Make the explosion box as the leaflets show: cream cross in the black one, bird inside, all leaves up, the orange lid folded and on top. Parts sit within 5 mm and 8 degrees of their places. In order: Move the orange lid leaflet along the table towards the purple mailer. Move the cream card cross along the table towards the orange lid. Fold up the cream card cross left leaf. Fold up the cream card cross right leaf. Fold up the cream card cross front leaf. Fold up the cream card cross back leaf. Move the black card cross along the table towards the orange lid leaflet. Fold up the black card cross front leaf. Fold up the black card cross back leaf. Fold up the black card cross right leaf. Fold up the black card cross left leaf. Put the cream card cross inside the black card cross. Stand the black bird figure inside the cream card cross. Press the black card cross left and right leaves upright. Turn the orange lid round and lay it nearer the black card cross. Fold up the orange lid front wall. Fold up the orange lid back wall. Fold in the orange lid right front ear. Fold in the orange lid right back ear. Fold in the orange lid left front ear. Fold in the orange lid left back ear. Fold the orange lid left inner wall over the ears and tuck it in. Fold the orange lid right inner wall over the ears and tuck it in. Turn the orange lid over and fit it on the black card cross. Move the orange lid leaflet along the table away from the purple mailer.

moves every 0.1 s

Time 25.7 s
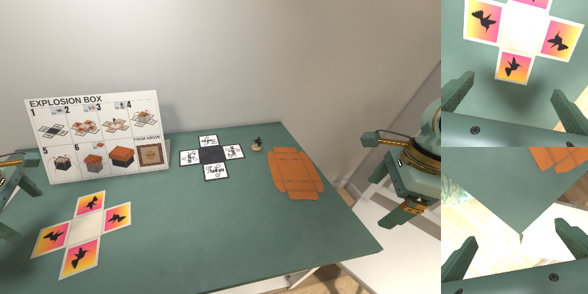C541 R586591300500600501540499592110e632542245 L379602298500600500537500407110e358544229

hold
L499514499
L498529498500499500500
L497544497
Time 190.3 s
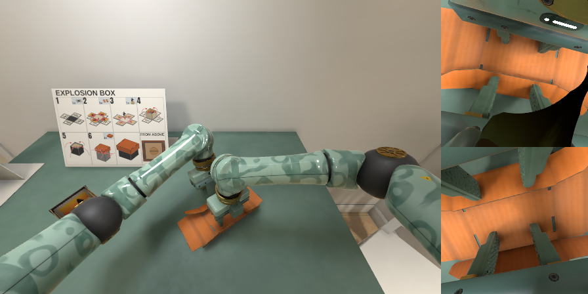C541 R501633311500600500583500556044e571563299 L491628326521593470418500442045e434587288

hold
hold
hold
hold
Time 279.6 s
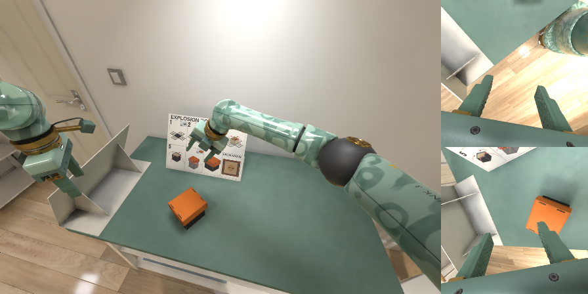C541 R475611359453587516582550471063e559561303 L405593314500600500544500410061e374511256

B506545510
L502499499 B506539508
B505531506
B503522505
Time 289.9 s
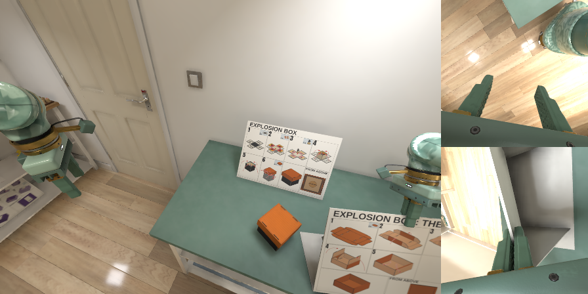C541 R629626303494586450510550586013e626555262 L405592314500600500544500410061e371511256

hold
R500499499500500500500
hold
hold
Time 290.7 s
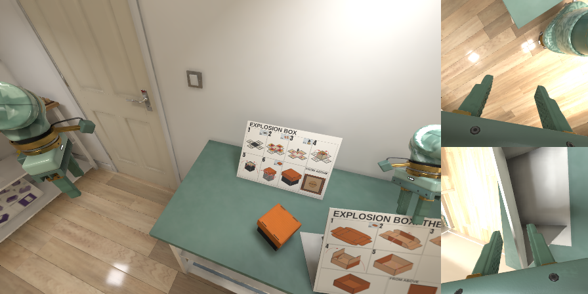C541 R629619307494587451510550586036e625553264 L405592314500600500544500410061e370511256

R501452512
R501469506
R501488502
hold
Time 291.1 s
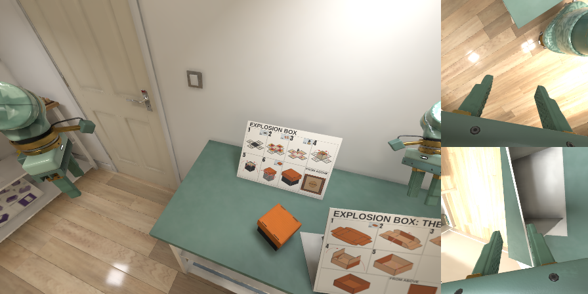C541 R630606310494587451510550586036e625548266 L405592314500600500544500410061e371511256

hold
hold
hold
hold
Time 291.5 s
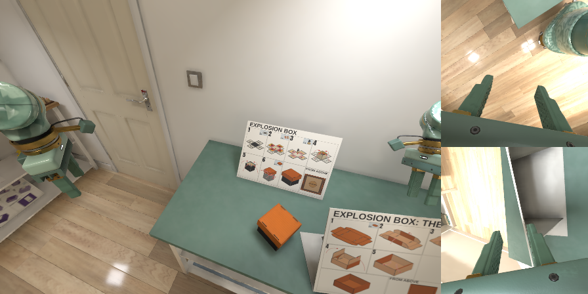C541 R630606310494587450510550586036e625548266 L405592314500600500544500410061e371511256

hold
hold
hold
hold
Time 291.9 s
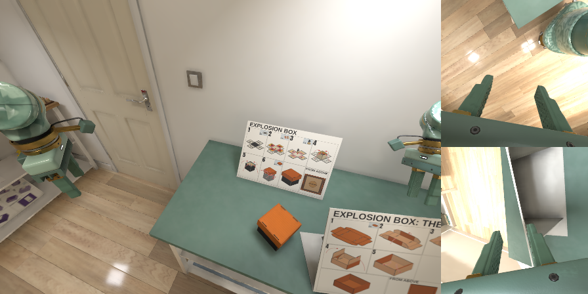C541 R630606310494587450510550586036e624548266 L405592314500600500544500410061e371511256

done
